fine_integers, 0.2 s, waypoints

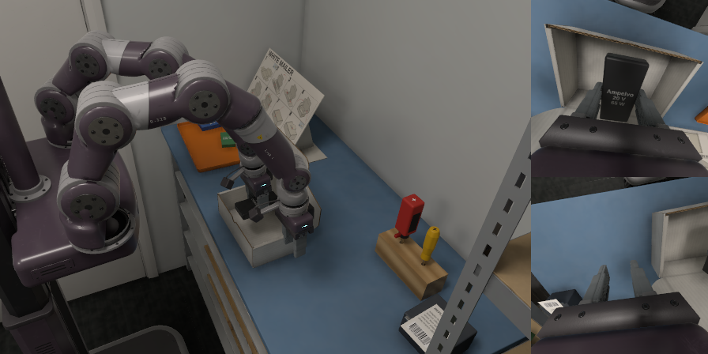R 466 -278 160, 7 -2 -100, -1 100 -2, 39. L 473 -60 116, 10 2 -100, -3 100 2, 58. Base. Camera 67 -899 956, 36 70 -63, 90 -44 1
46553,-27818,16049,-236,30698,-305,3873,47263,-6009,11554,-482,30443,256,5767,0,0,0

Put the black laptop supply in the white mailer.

46546,-27841,16043,-238,30709,-299,3873,47707,-9620,7752,-89,30202,155,4776,19,18,1
